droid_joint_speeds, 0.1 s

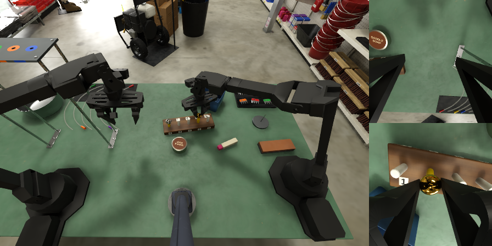R joints 52 28 77 0 76 32, 358 -96 845, 0 -2 -100, -34 94 -1, 27. L joints 60 -2 90 1 95 59, 227 176 997, -5 4 -100, 1 100 4, 66. Camera -88 -4 1418, 57 -3 -82, -6 -100 0

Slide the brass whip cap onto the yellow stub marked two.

[0.00, 0.00, 0.05, -0.02, -0.07, 0.00, 0.75, 0.00, 0.00, 0.00, 0.00, 0.00, 0.00, 0.00]
